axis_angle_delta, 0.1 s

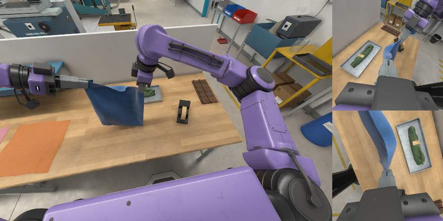R 485 34 281, 13 31 -94, 99 -14 9, 2. L 480 229 348, 29 -80 -52, -93 -36 4, 3. Base. Head -10 55. Camera 121 -12 622, 56 -10 -82, -17 -98 0

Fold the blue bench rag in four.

right position: -1.0 -1.9 1.2; rotation: -0.89 0.31 0.34 10.2; gripper: 0.3
left position: -0.9 -0.6 -1.8; rotation: -0.18 -0.17 -0.97 10.3; gripper: 0.5
base: 0.0 0.0 0.0
